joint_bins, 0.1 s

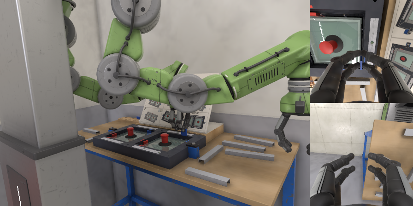R joints 50 -19 79 54 120 148 -27, 341 -508 121, 0 0 -100, -12 99 0, 32, tips 18 -24 147, 18 24 146, -18 24 147, -18 -24 147. L joints -33 1 50 61 122 145 -25, 460 -52 81, 0 0 -100, 100 0 0, 0, tips 18 6 146, 18 -7 146, -18 -9 147, -18 9 147. Torso joints 715. Base. Camera -318 -579 351, 75 64 -16, 64 -76 -7

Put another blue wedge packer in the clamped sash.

128 128 128 128 128 128 128 63 128 128 128 128 128 128 128 128 128 128 128 128 129 129 124 129 132 125 130 0 128 128 128 128 128 128 128 128 128 128 128 128 128 128 128 128
